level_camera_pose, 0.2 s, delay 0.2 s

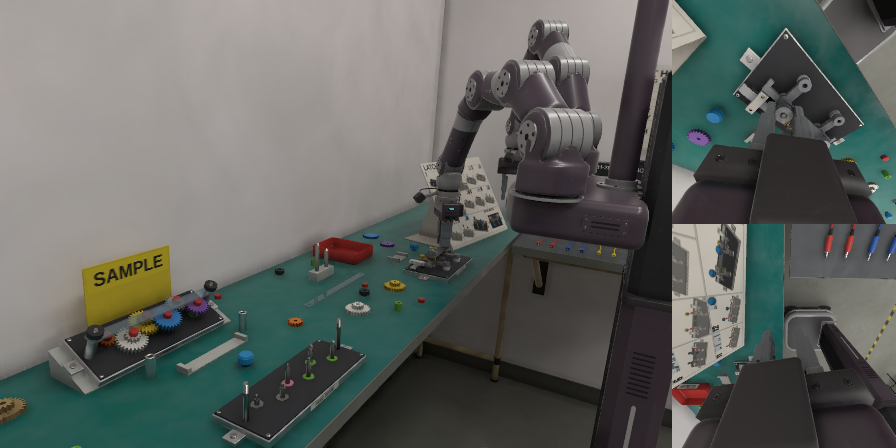R 574 274 1548, 0 100 0, 94 0 -34, 31. L 330 384 1371, 0 100 -1, 5 -1 -100, 25. Base. Camera 450, 1 24 97, 100 -4 0
R644568637500600500594500466031 L582596593500600499505499400025 B500500500

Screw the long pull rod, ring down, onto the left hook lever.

L583596593500600500421500439000
